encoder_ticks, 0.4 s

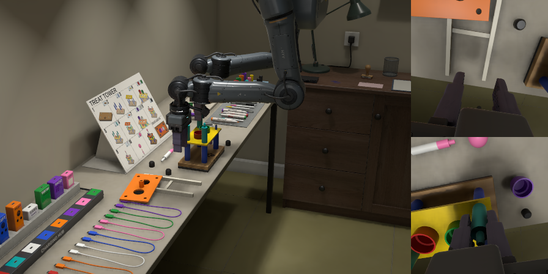R joints 3 1 -44 93 29 -95 16, 358 -10 153, 0 0 -100, 0 -100 0, 21. L joints -18 -1 6 112 6 -94 -12, 322 290 151, 0 0 -100, 0 -100 0, 40. Torso joints 638. Base. Camera -352 2002 926, 30 -88 -37, -95 -32 0
2081,2058,1542,3108,2374,961,2231,21,1841,2032,2119,3320,2112,984,1910,40,638,0,0,2048

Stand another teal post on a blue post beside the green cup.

2081,2058,1542,3108,2375,962,2231,36,1841,2032,2119,3320,2112,984,1910,40,638,0,0,2048
